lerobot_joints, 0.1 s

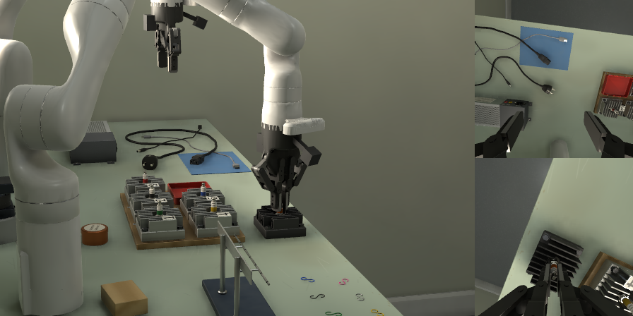R joints 54 51 54 96 -48 58 -56, 516 -135 67, 0 0 -100, -95 -31 0, 9. L joints -32 15 -35 101 9 66 174, 432 357 260, 0 0 -100, 0 -100 0, 85. Camera -68 -1459 511, 34 91 -25, 94 -35 1
{"right_j1.pos": 54.3, "right_j2.pos": 51.4, "right_j3.pos": 53.8, "right_j4.pos": 96.2, "right_j5.pos": -47.9, "right_j6.pos": 58.2, "right_j7.pos": -55.8, "right_grip.pos": 11, "left_j1.pos": -32.1, "left_j2.pos": 15.0, "left_j3.pos": -34.9, "left_j4.pos": 101.4, "left_j5.pos": 9.3, "left_j6.pos": 66.5, "left_j7.pos": 174.4, "left_grip.pos": 100}

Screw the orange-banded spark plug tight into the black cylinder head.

{"right_j1.pos": 54.2, "right_j2.pos": 51.2, "right_j3.pos": 53.5, "right_j4.pos": 96.2, "right_j5.pos": -47.7, "right_j6.pos": 58.0, "right_j7.pos": -55.0, "right_grip.pos": 22, "left_j1.pos": -32.1, "left_j2.pos": 15.0, "left_j3.pos": -34.9, "left_j4.pos": 101.4, "left_j5.pos": 9.3, "left_j6.pos": 66.5, "left_j7.pos": 174.4, "left_grip.pos": 100}
